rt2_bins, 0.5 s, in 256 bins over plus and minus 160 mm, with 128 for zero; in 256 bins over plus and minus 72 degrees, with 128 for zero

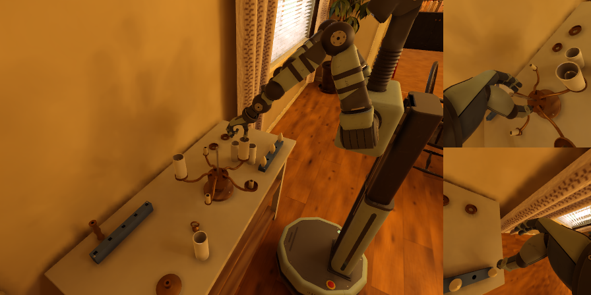R 503 -141 1093, 0 0 -100, 71 -71 0, 68, tips 13 -1 104, 20 79 105, 6 80 105, -8 34 55. L 494 221 1091, -1 1 -100, -100 0 1, 41, tips 12 -12 104, 20 -66 105, 6 -66 106, -8 -34 55. Base. Camera 152 965 1642, 40 -70 -60, -88 -48 -2

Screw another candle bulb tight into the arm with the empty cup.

0 128 129 128 128 128 128 38 128 128 128 128 128 128 128 128 128 128 128 128 128 129 128 128 128 128 124 128 128 128 128 128 128 128 128 128 128 128 128 128 128 124
